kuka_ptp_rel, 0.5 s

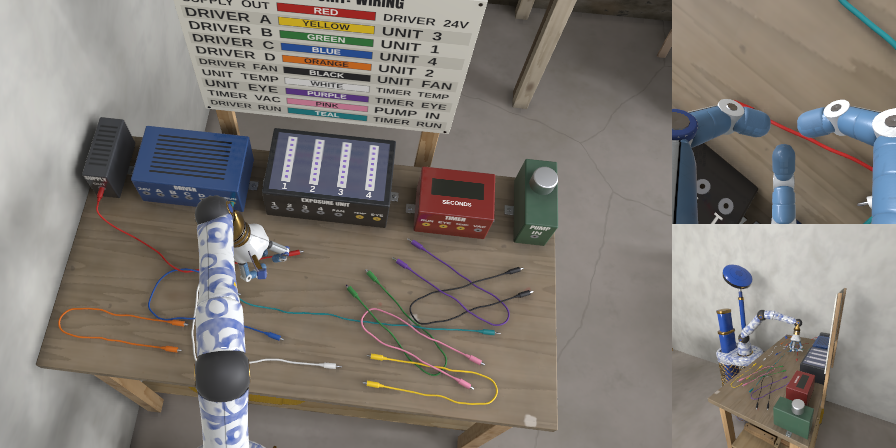R joints -3 35 13 71 -28 79 -74, 599 18 56, 3 -34 -94, -7 94 -34, 23, tips 0 -20 132, 17 10 132, -17 10 132. Torso joints 367. Base. Camera 62 -193 1478, 41 5 -91, 12 -99 0

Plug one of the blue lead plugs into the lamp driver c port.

PTP_REL {A1 5.20, A2 -13.37, A3 -1.15, A4 16.53, A5 18.32, A6 -5.69, A7 24.44}
GRIP(25.2)
SET_thumb({thumb_x 0.0, thumb_y -0.4, thumb_z -0.1})
SET_index({index_x 0.1, index_y 0.0, index_z 1.1})
SET_middle({middle_x -1.1, middle_y 0.2, middle_z 1.2})
